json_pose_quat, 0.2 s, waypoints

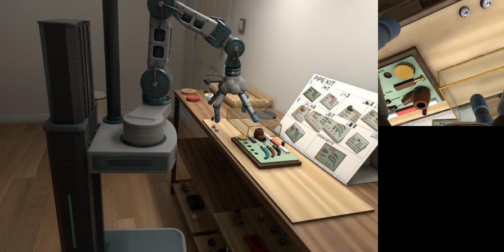R 400 147 107, 9 5 -99, 84 53 10, 131, tips 0 -74 157, 124 0 138, 0 76 157, -124 0 138. Base. Camera 99 -904 474, 12 92 -37, 99 -10 6
{"arm": {"position": [0.400, 0.147, 0.107], "rotation": [0.030, 0.481, 0.875, 0.043], "gripper": 0.131, "thumb": [0.000, -0.074, 0.157], "index": [0.124, 0.000, 0.138], "middle": [0.000, 0.076, 0.157], "ring": [-0.124, 0.000, 0.138]}, "base": [0.000, 0.000, 0.000]}

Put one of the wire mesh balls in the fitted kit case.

{"arm": {"position": [0.390, 0.167, 0.107], "rotation": [0.071, 0.478, 0.870, 0.097], "gripper": 0.109, "thumb": [0.000, -0.062, 0.157], "index": [0.123, 0.000, 0.139], "middle": [0.000, 0.064, 0.157]}}
